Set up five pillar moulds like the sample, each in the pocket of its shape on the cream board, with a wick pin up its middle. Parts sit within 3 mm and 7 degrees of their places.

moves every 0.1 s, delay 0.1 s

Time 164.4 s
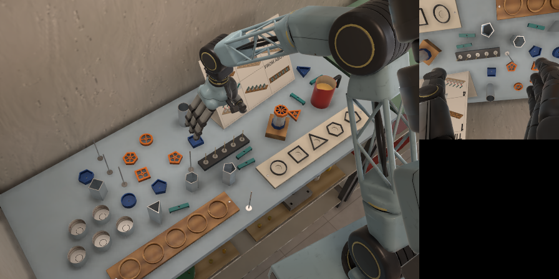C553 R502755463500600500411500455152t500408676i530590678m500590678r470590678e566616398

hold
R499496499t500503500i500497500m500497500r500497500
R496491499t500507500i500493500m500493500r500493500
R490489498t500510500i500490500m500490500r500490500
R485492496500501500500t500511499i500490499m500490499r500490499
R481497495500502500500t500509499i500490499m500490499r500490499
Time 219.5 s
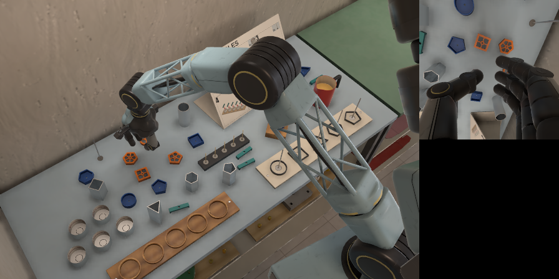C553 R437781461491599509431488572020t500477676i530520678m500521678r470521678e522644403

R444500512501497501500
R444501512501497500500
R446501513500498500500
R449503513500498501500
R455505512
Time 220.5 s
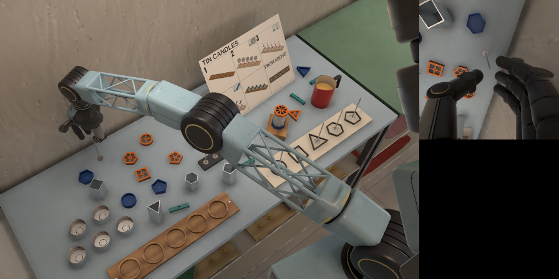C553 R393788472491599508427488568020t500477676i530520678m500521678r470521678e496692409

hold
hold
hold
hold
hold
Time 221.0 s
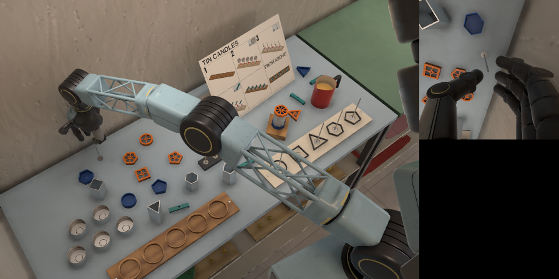C553 R392789473491599509427487568020t500477676i530520678m500521678r470521678e495695409

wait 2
R501506501
R501514501t500502500i500497500m500498500r500498500
R500523501t500501500i500499500m500499500r500499500
R500526500t500504499i500497499m500498499r500498499
R500528500t500501500i500498500m500499500r500499500
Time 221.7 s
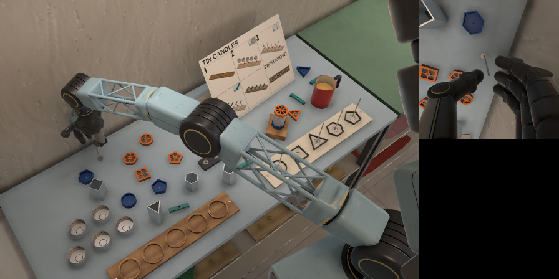C553 R392795473491599509427487568018t500478676i530519678m500520678r470520678e495697409

R500527500i500499500
R500525501t500503499i500498499m500498500r500499500
R500520500t500501500i500499500m500499500r500499500
R501511500
R501504500t500503500i500498500m500499500r500498500
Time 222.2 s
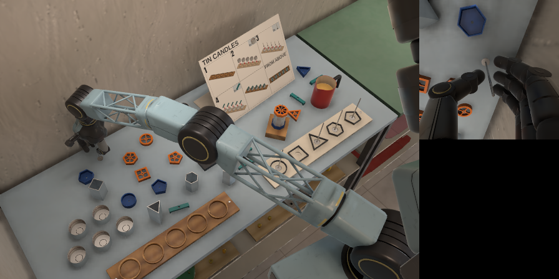C553 R392808473491599509427487568014t500480675i530516678m500518678r470518678e493706410

Rt500500501i500501500r500499500
Rt500501500i500499500
Rt500503499i500498499m500498499r500498499
Rt500503500i500497500m500497500r500497500
Rt500504500i500495500m500496500r500496500
Rt500504501
Rt500504500i500496500m500496500r500496500
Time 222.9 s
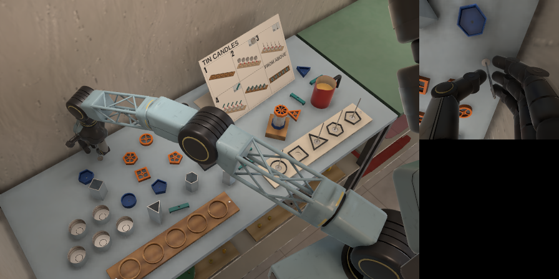C553 R392808473491599509427487568007t500484676i530513678m500514678r470514678e493706410

Rt500504500i500495500m500496500r500496500
Rt500505500m500496500r500496500
Rt500500501m500500501r500496500
Rt500501500i500500499m500499500r500501500
Rt500503498i500499499m500497498r500500499
R500500500t500504498
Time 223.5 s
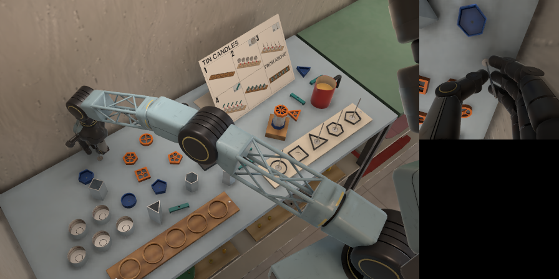C553 R392808473491599509427487568002t500487676i530507677m500512679r470510678e493706410

Rt500504498i500498500m500496499r500498500
Rm500496499r500499500
hold
hold
R502491500
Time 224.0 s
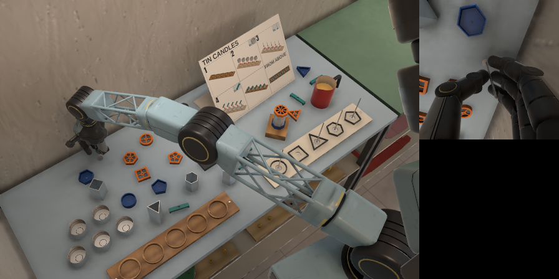C553 R392808473491599509427487568000t500489676i530506677m500512678r470509677e493706410

R505481500
R515471501e513460506
R525469501
R536471501
R544476500
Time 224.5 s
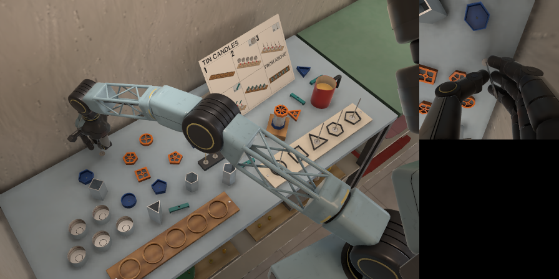C553 R397799474490599509428487568000t500489676i530505677m500512678r470509677e498692412

R550481500
R554484501499501500500
R557487501
R558490501499502499500
R558492501
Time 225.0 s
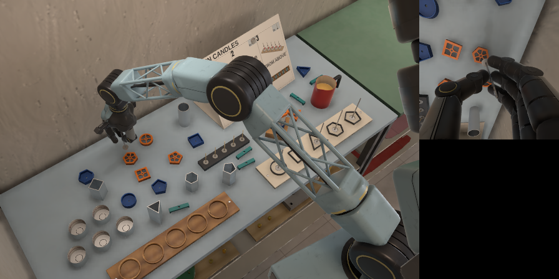C553 R422790473490599509428486568000t500489676i530505677m500512678r470509677e513663413

R558493501500502499500
R558494502500502499500
R558495501499502499500
R558496501499502499500
R558496501499502499500
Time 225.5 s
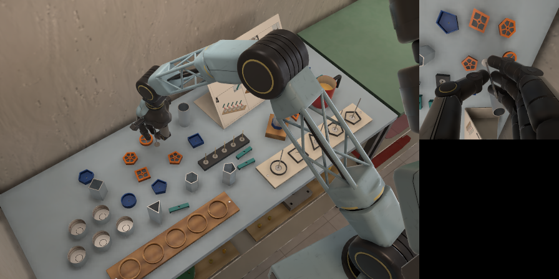C553 R451786473490599510430486570000t500489676i530505677m500512678r470509677e529645412

R558495500500502500500
R558496501500502500500
R559496501499503499500
R559495501499503499500
R558495501
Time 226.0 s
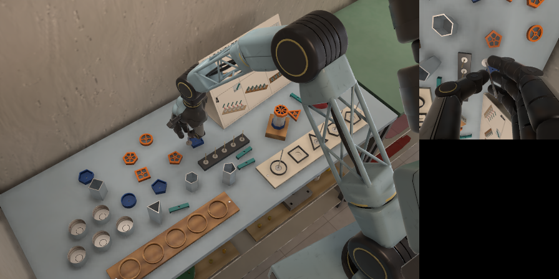C553 R481785473491599510433486573000t500489676i530505677m500512678r470509677e545633411

R558495500500502499500
R558496501500503499500
R558496501
R559496501499502500500
R559496501499502500500
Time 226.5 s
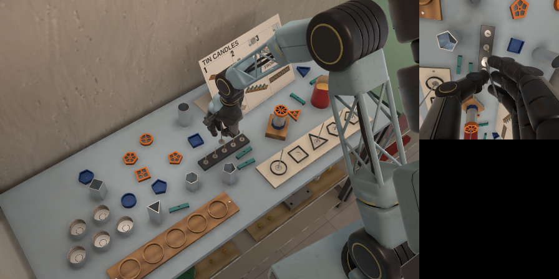C553 R510782472491599511436486576000t500489676i530505677m500512678r470509677e561624409

R558496501499502499500
R558497500500502499500
R558498500500502500500
R559499501500502500500
R559502501
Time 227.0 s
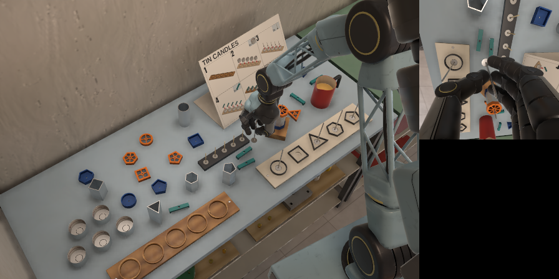C553 R539781472491599511438486578000t500489676i530505677m500512678r470509677e578618407

R558506501499501499500
R557511500499501499500t500502499m500495498
R555516501500501500500
R549524500
R540533500
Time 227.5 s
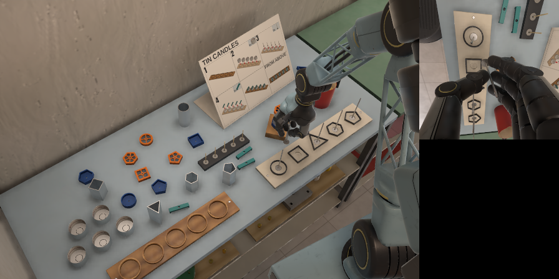C553 R568785472492599510440487579000t500488676i530505677m500512678r470509677e594618409

R527536500
R514532500
R504520499
R500509499
hold
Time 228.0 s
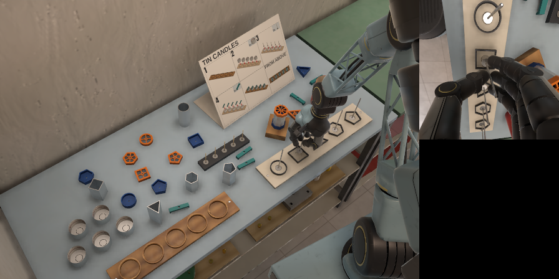C553 R580800472491599510440487579000t500488676i530505677m500512678r470509677e601626420

hold
R500503501
R500508501
R500510501
R500509500
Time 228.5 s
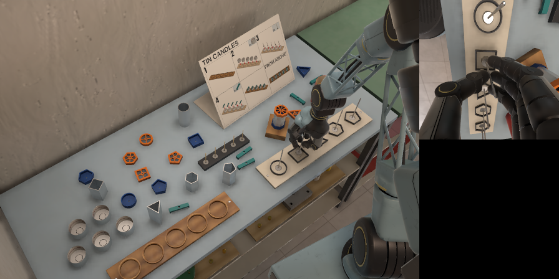C553 R580802472492599510440487579000t500488676i530505677m500512678r470509677e600627422

R500507500
R500507499
hold
R500502500
hold
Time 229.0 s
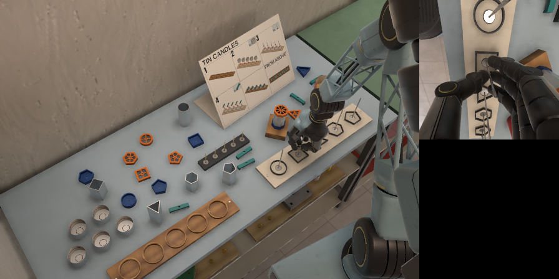C553 R580805472492599510440487579000t500488676i530505677m500512678r470509677e600630425

hold
hold
hold
R500501499
hold
hold
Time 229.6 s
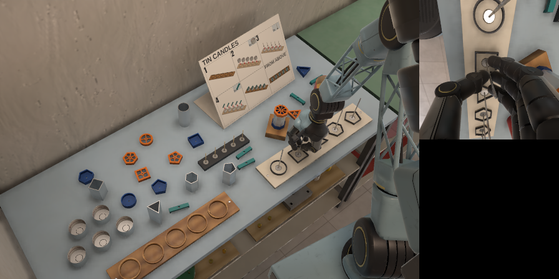C553 R580806472492599510440487579000t500488675i530505677m500512678r470509677e600630425

hold
Rt500501500m500498499
Rt500501500m500499500
Rt500499500i500501500m500501500r500501500
Rt500499500
Rt500498500i500502500m500501500r500502500
Rt500498500i500502500m500501500r500502500
Rt500495500i500506500m500505500r500506500
Rt500493500i500511501m500507500r500508501
Rt500493500m500505500
Ri500508501r500505501
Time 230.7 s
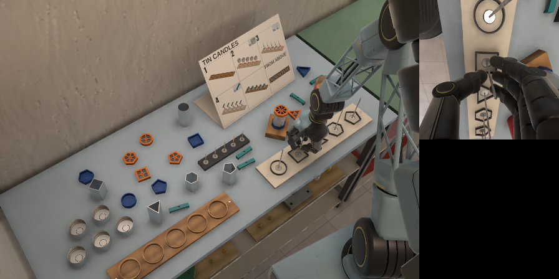C553 R580806472492599510440487579010t500484676i530511677m500517678r470514677e600630425

hold
hold
hold
hold
R499490500t500497500i500503500m500503500r500504500
R497478499t500493500i500507500m500507500r500507500
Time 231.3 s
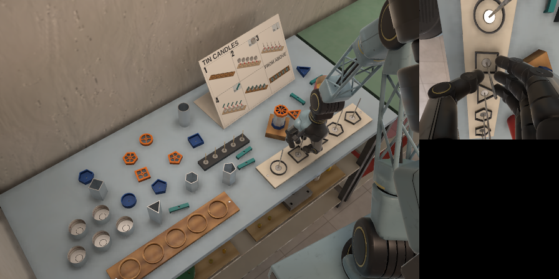C553 R580806472492599510440487579017t500479676i530519678m500519678r470519678e600630425

R491464495t500490500i500510500m500510500r500510500
R484456490t500488500i500511500m500511500r500511500
R472457485t500488500i500512500m500512500r500512500
R462463480499501500500t500488500i500512500m500512500r500512500
R452474475t500488500i500512500m500512500r500512500e477483470
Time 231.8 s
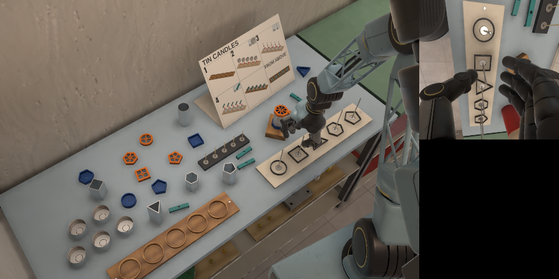C553 R572787467492599511440486579044t500465676i530533678m500533678r470533678e597619410

R448482474499501500500t500490500i500509500m500509500r500509500e475488477
R448490474498502500500e473493484
R448496475498502500500e471497489
R448500477498502500500e469500492
R448502477499502499500e468502493
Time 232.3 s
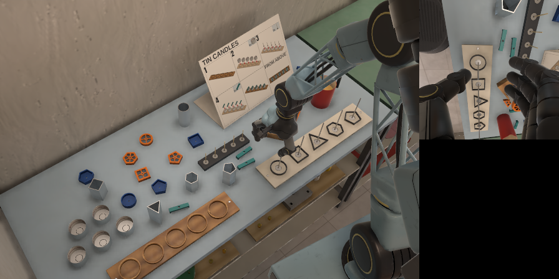C553 R547781455493599509443488581066t500455676i530543678m500543678r470543678e583613399

R448504478499503499500e466504495
R447506479498503499500e465506496
R445506480498503500500
R444507480498503500500
R443506480498504499500
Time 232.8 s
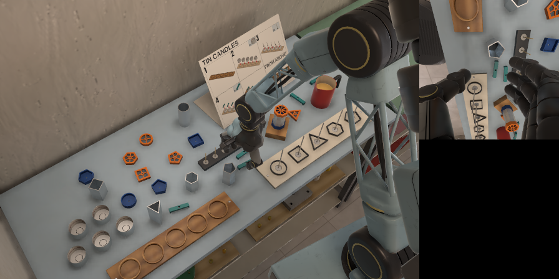C553 R520783445495600507447492584066t500454676i530543678m500544678r470543678e565615396

R443507481498504499500
R442507483499503499500
R442507484499503499500
R442506485499503499500
R441507486498504500500
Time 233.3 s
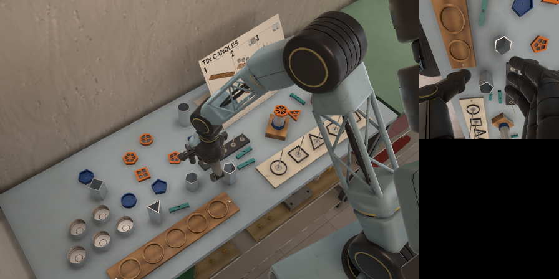C553 R491786436498600504452495588066t500454676i530544678m500544678r470543678e546622394

R441507486498503500500
R441507487499503500500
R442509488499503500500
R442511490499503500500
R442514492499502500500
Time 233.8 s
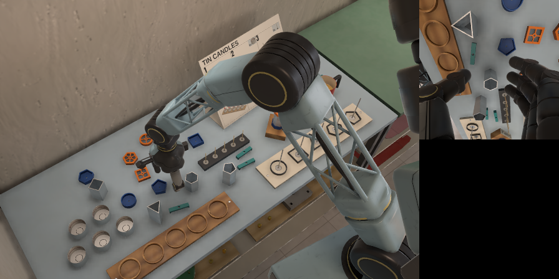C553 R461790430499600501457499590066t500454676i530544678m500544678r470543678e528632392

R442516493500501500500
R444521493500501500500
R447526494
R455534496
R463540497
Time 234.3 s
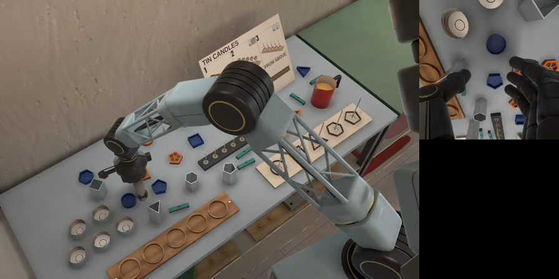C553 R432801427501600500459500591066t500454676i530544678m500544678r470543678e509650392

R476540498
R488533500
R497520501
R501508500
hold
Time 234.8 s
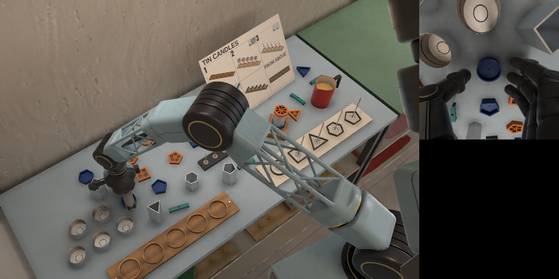C553 R423816427500600500459500591066t500454676i530544678m500544678r470543678e498666393

hold
hold
hold
R500501500t500501500i500499500m500499500r500499500
R501505501
R501509501t500503500i500498500m500498500r500498500
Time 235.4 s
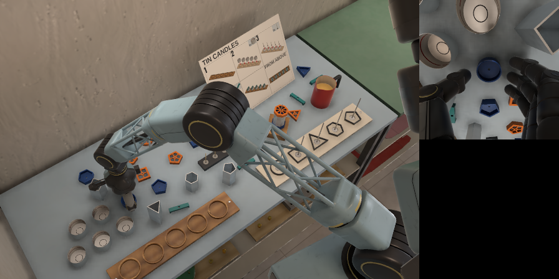C553 R424816427500600500459500591066t500454676i530543678m500543678r470543678e498666393

R501512501t500501500
R501512500t500502500
R501508500r500499500
R500502500500501500500
hold
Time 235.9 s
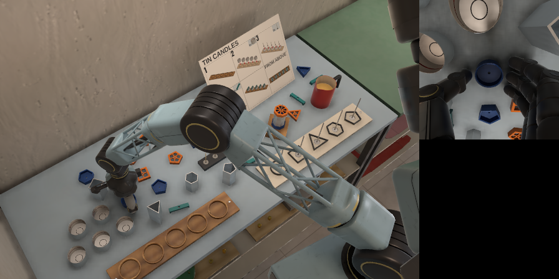C553 R424821427500600500459500591063t500456676i530542678m500542679r470542678e497669394

Rt500503500i500496500m500496500r500496500
R500500500t500505500i500495500m500494500r500495500
Rt500505500i500495500r500495500
Rt500505500i500494500m500494500r500495500
Rt500501500i500499500m500499500r500499500
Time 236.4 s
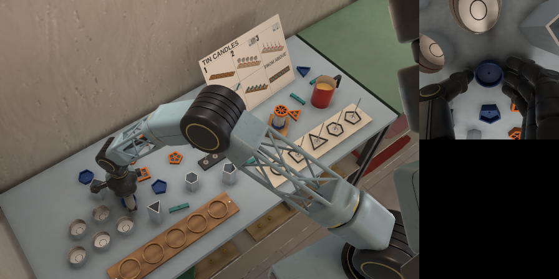C553 R424821427500600500460500592053t500460676i530537678m500537679r470537678e497669394

Rt500504499i500498499m500497499r500498499
Ri500498499
Rr500498499
Rr500499500
hold
Rm500497500
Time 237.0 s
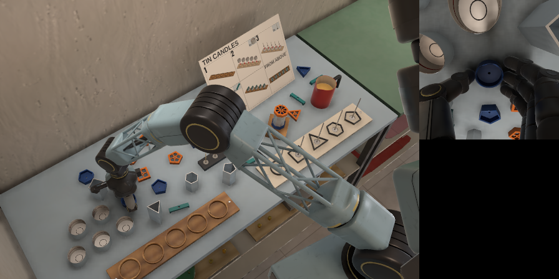C553 R424821427500600500460500592050t500463676i530534678m500536678r470534677e497669394

hold
hold
R502491500
R505481501
R516470505e518473504
R529467508
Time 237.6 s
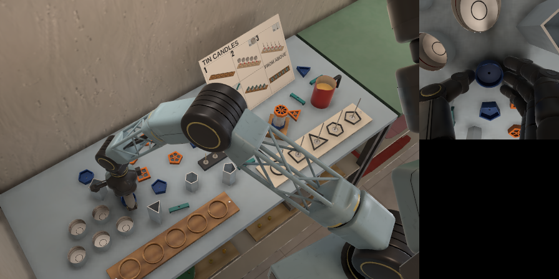C553 R424818427500600500460500592050t500463676i530534678m500536678r470534678e498666394

R541466512
R547470512
R551474513499499499500
R553478514
R554480514
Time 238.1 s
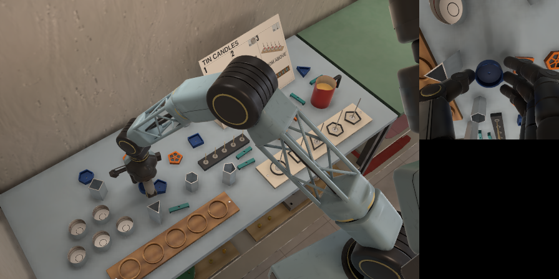C553 R444803432500600500460499592050t500463676i530534678m500535678r470534678e513648396

R554482514
R554483514500499500500
R555484515
R555485514500499499500
R555485514
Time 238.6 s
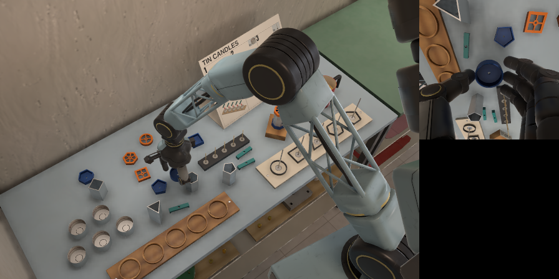C553 R471794438499600500458499591050t500463676i530534678m500535678r470534678e531634399

R555486514499499499500
R555485515
R555485515500499499500
R555485514500499499500
R555486513
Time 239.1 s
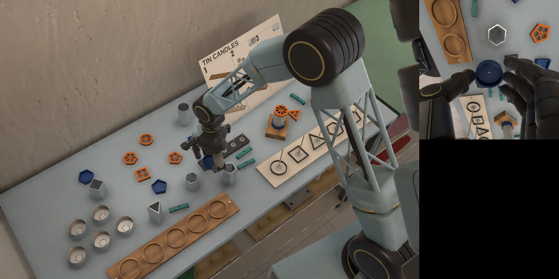C553 R499786445500600500457500590050t500463676i530534678m500535678r470534678e549623400

R555486514499499500500
R555486514
R555486514500499499500
R555488514500499499500
R555489514
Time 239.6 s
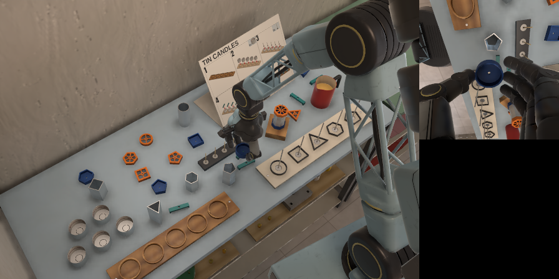C553 R527779451499600500455500589049t500463676i530534678m500535678r470534678e567616398

R556490515
R556492514
R554497514500499499500
R549503513
R534511509
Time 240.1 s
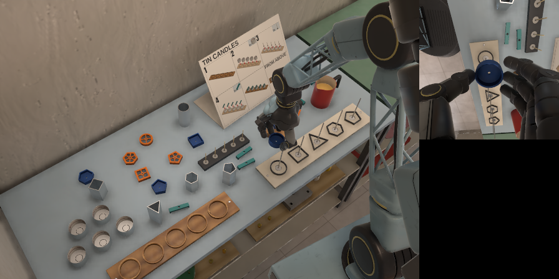C553 R555775458500600500454500589049t500463676i530534678m500535678r470534678e581612397

R518515504
R506512501
hold
hold
hold
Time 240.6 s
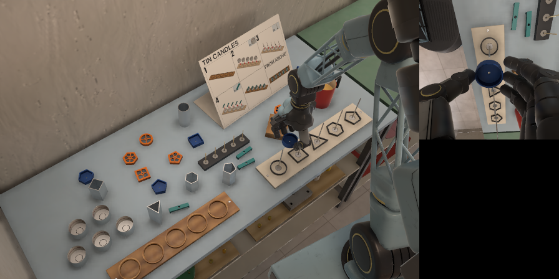C553 R565780460500600500454500589049t500463676i530534678m500535678r470534678e584614401

hold
R495504497501500501500
R490508494
R488513493501500501500
R489515495501500501500
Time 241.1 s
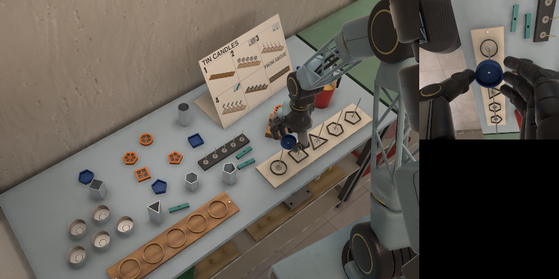C553 R563781459499600501454499589049t500463676i530534678m500535678r470534678e584614402

R494514497
R498511498
R500510499
R501511500
R501518500
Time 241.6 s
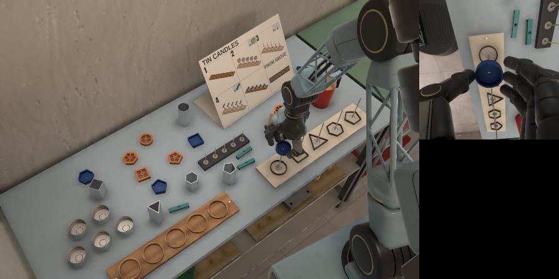C553 R560788458499600501454498589049t500463676i530534678m500535678r470534678e581617406

R500526500
R499534500
R499537500
R500539499
R501538499
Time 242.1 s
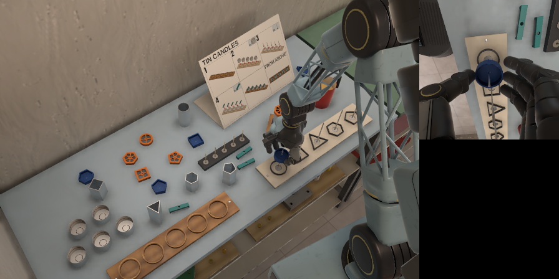C553 R560802458499600501454498589049t500463676i530534678m500535678r470534678e577626417

R501532500
R500523500
R500512500
hold
hold
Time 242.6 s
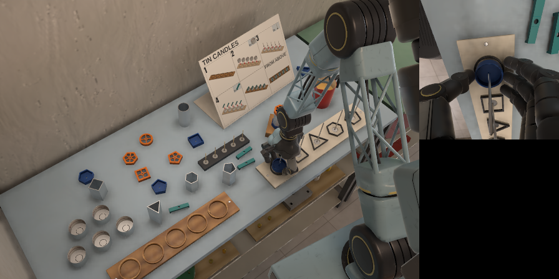C553 R560816458498600501454498589049t500463676i530534678m500535678r470534678e573636428

hold
R499502500
R500504500
R500505500
R500504500
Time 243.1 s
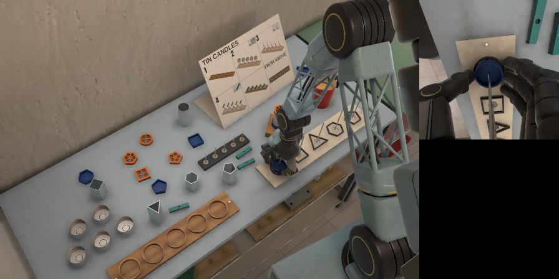C553 R560817458498600501454498589049t500463676i530534678m500535678r470534678e573636428

hold
R500501500
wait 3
Rt500501500m500498499
Rt500499500m500499500
Ri500501500m500501500r500501500
Rt500499500
Rt500499500i500502500m500502500r500502500
Rt500498500i500502500m500502500r500502500
Rt500495500i500505500m500505500r500505500
Rt500494500
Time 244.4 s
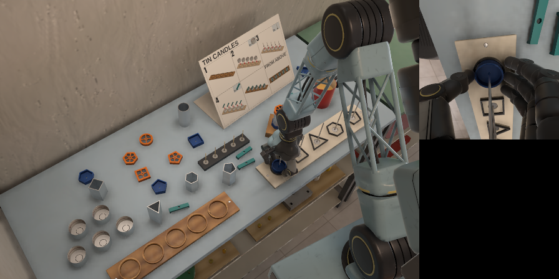C553 R560818458498600501454498589053t500461675i530535678m500537678r470535678e572637429

Rt500496500
Ri500503500r500502500
Rr500502500
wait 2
R499490500t500497501i500504501m500503500r500504501
R495480499
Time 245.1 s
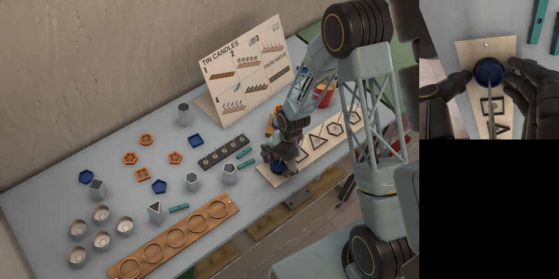C553 R560818458498600502454498589061t500457675i530541678m500541678r470541678e572637429

R484468497500501500500t500497500i500503500
R471465494500502500500t500498500
R457468493500504500500
R448475491500507500500
R443482490499510500500
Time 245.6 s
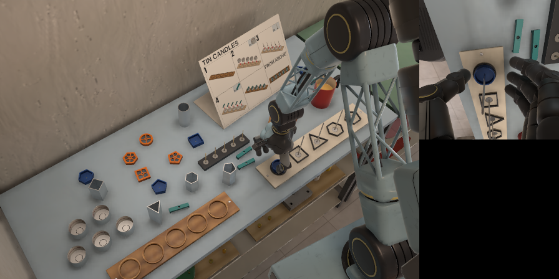C553 R550804456498600502457498590067t500454676i530544678m500544678r470544678e569627417

R441487489499513500500
R441492489499515500500
R441495489500517500500e462505481
R440497489500519500500e462507482
R440497489500520500500
